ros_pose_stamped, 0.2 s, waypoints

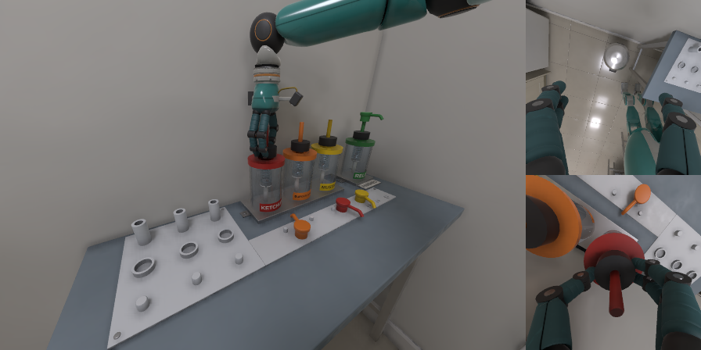R 481 -380 176, -1 1 -100, -37 93 1, 45, tips 0 -30 145, 12 32 146, -12 31 146. L 490 290 369, 0 0 -100, 0 -100 0, 126, tips 0 75 145, 12 -74 147, -12 -74 147. Base. Head -45 24. Camera 174 -65 296, 65 -64 -41, -70 -71 0
right_pose: {position: {x: 0.4811, y: -0.3797, z: 0.1764}, orientation: {x: 0.187, y: -0.982, z: -0.007, w: 0.003}}
right_gripper: {position: 0.0446}
right_thumb: {thumb_x: 0.0000, thumb_y: -0.0303, thumb_z: 0.1445}
right_index: {index_x: 0.0115, index_y: 0.0319, index_z: 0.1462}
right_middle: {middle_x: -0.0115, middle_y: 0.0310, middle_z: 0.1463}
left_pose: {position: {x: 0.4898, y: 0.2903, z: 0.3689}, orientation: {x: -1.000, y: 0.000, z: 0.000, w: 0.000}}
left_gripper: {position: 0.1261}
left_thumb: {thumb_x: 0.0000, thumb_y: 0.0751, thumb_z: 0.1454}
left_index: {index_x: 0.0115, index_y: -0.0741, index_z: 0.1465}
left_middle: {middle_x: -0.0115, middle_y: -0.0741, middle_z: 0.1465}
base: {forward: 0.0000, left: 0.0000, turn_left: 0.000}
head: {pan: -0.779, tilt: 0.418}

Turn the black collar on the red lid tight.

right_pose: {position: {x: 0.4790, y: -0.3819, z: 0.1774}, orientation: {x: -0.061, y: -0.998, z: -0.005, w: 0.005}}
right_gripper: {position: 0.0300}
right_thumb: {thumb_x: 0.0000, thumb_y: 0.0063, thumb_z: 0.1286}
right_index: {index_x: 0.0115, index_y: -0.0011, index_z: 0.1351}
right_middle: {middle_x: -0.0115, middle_y: -0.0009, middle_z: 0.1347}
left_pose: {position: {x: 0.4894, y: 0.2899, z: 0.3691}, orientation: {x: -1.000, y: 0.000, z: 0.000, w: 0.001}}
base: {forward: -0.0001, left: -0.0001, turn_left: 0.000}
head: {pan: -0.777, tilt: 0.419}
